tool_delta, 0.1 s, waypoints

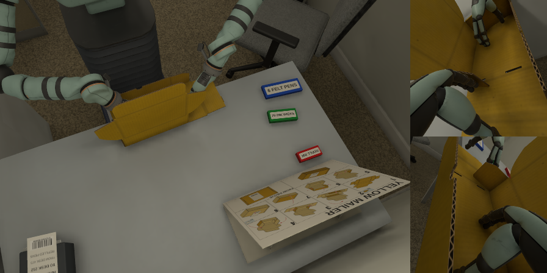R -186 947 452, 2 100 -1, 98 -2 -18, 81, tips 13 -6 103, 18 89 104, 4 89 105. L 28 926 536, -5 100 2, 54 1 84, 81, tips 12 10 103, 17 -89 104, 4 -90 105. Base. Camera 1760, 6 93 38, 100 -6 0

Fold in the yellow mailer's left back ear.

R500500512505501500500t500501500i500500500m500509500 L523469502501488497500t500500500i501500500m500500500 B500500500
